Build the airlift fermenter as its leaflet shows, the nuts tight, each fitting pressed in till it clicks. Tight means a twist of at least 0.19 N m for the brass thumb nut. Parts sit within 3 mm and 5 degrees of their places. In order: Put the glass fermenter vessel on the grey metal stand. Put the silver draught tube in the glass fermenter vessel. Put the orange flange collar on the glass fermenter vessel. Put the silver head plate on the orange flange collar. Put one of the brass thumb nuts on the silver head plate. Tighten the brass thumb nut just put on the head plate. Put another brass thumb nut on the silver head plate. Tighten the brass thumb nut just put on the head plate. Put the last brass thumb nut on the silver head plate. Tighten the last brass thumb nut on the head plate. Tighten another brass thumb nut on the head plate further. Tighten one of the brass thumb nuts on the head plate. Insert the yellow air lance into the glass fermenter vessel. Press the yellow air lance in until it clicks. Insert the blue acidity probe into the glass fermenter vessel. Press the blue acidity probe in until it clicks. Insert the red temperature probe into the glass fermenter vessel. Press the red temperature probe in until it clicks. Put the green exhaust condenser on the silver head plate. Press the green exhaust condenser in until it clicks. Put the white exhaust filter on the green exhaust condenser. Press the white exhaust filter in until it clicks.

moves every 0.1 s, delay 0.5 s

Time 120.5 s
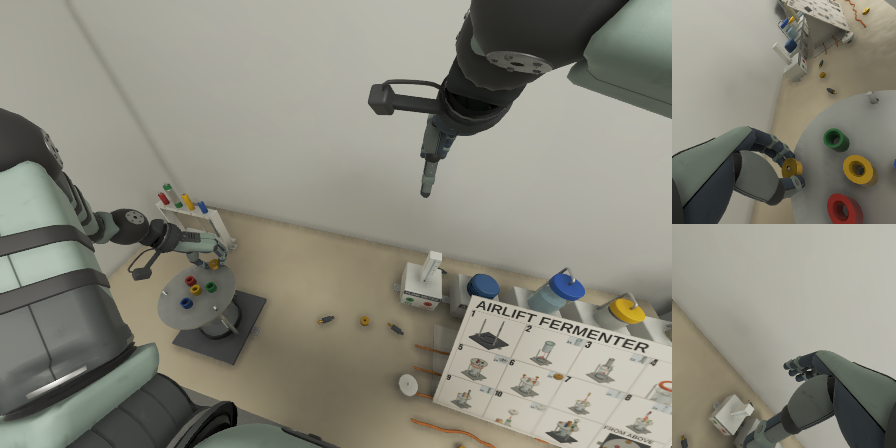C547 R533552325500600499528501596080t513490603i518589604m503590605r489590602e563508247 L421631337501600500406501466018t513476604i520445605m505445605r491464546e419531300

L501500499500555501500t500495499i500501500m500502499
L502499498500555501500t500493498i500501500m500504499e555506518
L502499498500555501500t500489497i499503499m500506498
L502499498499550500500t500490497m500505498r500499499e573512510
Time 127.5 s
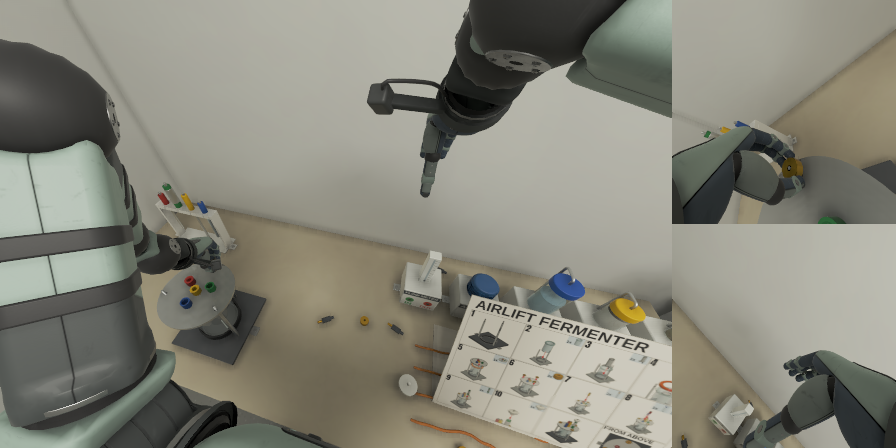C547 R533552325500600499528501596080t513490603i518589604m503590605r489590602e563508247 L421631337500600499496499400020t513476604i520443605m505445605r491465549e432520295

L502499497500557500500t500488497i499505499m500504499
L502499497499556500500t500490497i499504499m500503499
L501500497499556500500t501492498i499503499m500502499
L501500497500556500500t501494499i500502500
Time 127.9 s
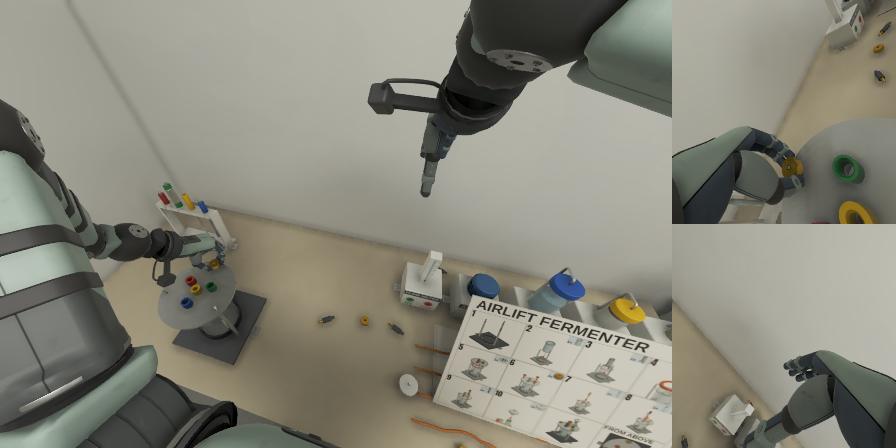C547 R533551325500600499528501596080t513490603i518589604m503590605r489590602e563508247 L421631337500600500432500427018t513475604i520444605m505445605r492465549e422525296

L501500497500556501500t501495499m501501500r500501501
L501500497499556501500t501493498i500503499m501502499e523517519
L501500497499556501500t501494498e533510517
L500499497499554500500t501495499i500501500m500501500r500500501
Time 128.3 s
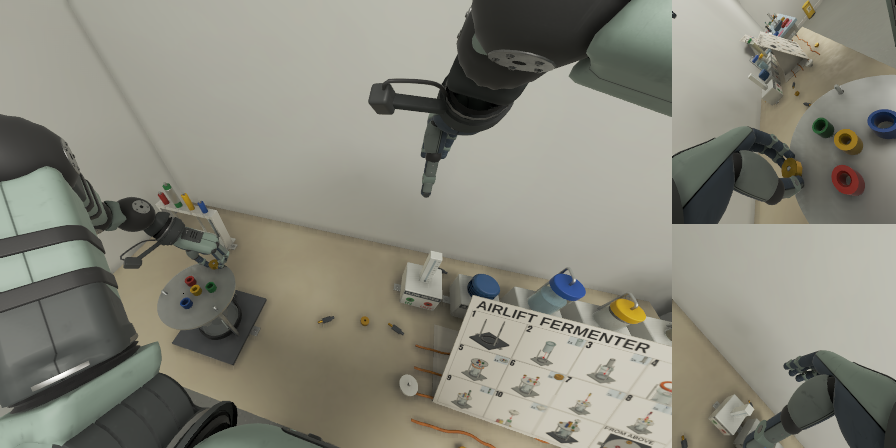C547 R533551325500600499528501596080t513490603i518589604m503590605r489590602e564508247 L421631337500600500400500500018t512476604i520444605m505445605r492464547e419535302

L500499497500547500500t501492499i500503500m500502500e554507515
L500499497500537501500t501492498
L500499497500521501500t500497499i500501499m500501499
L500499497500508500500t500500499i500499499m500500499r500500499
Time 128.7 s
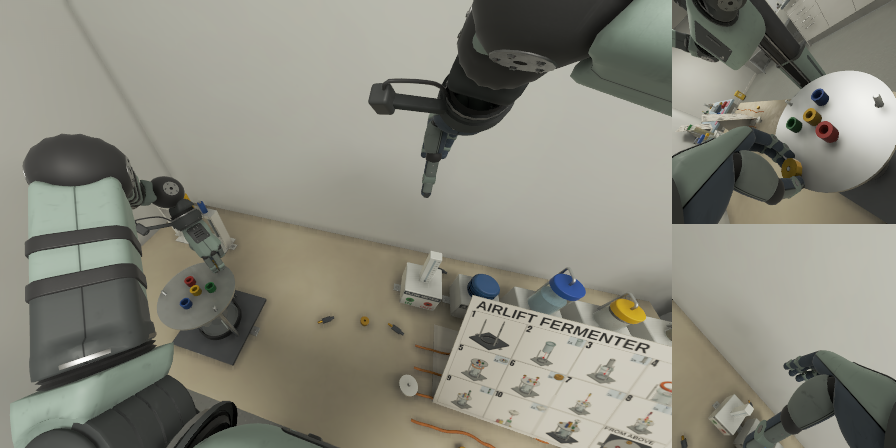C547 R533552325500600499528501596080t513490603i518589604m503590605r489590602e563508246 L421631337500600500439500579019t512476604i520444605m505445605r492465548e428544312

Lt500501500m500499500
Li500498500m500498500
Lt500500499
Lt500502500i500496501m500497500
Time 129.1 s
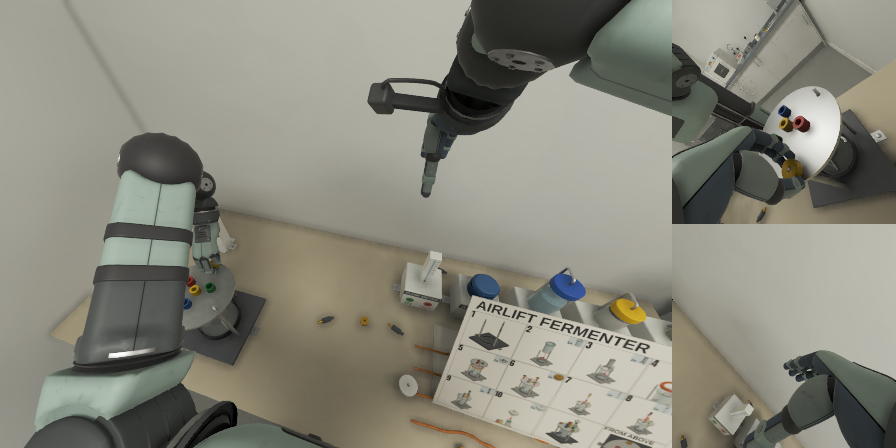C547 R533551325500600499528501596080t513490603i518589604m503590605r489590602e563507246 L420631337500600500492500600019t512477605i520444605m505445605r492464549e445546316

Lt500503500m500496500
L501500499t500503500i500498500
Li500499500m500497500r500501503
Li500499500r500501504
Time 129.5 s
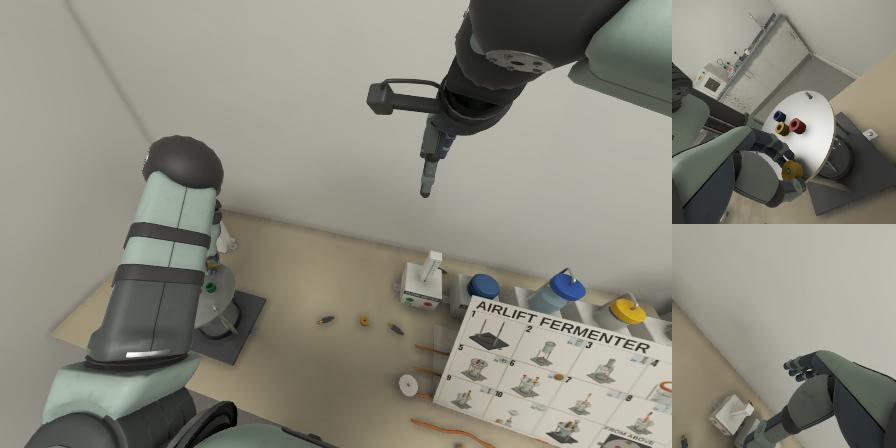C547 R533551325500600499528501596080t513490603i518589604m503590605r489590602e563507247 L420631336500600500499500600023t512480604i520443604m505444605r492464548e449547317

Li500498500r500501505
Lr500501504
Lr500501503
Lr500500502
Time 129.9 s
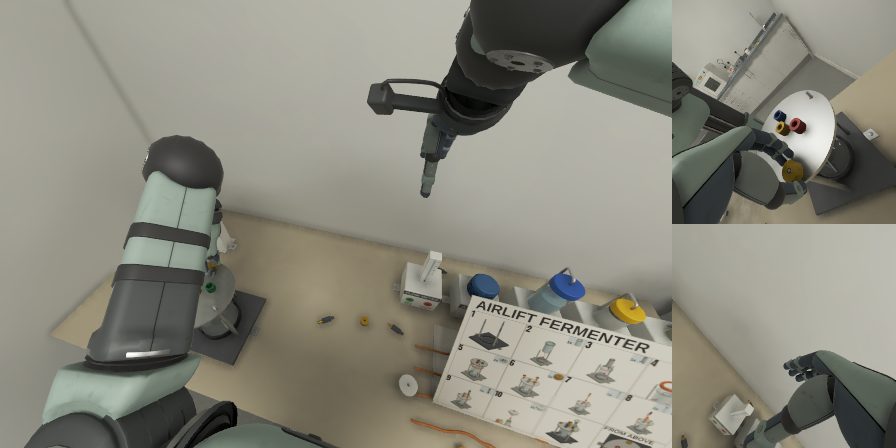C547 R533551325500600499528501596080t513490603i518589604m503590605r489590602e563507247 L420631337500600500499500600030t512482604i520440605m505440605r492465548e448547317

hold
hold
L500489498
L500479498
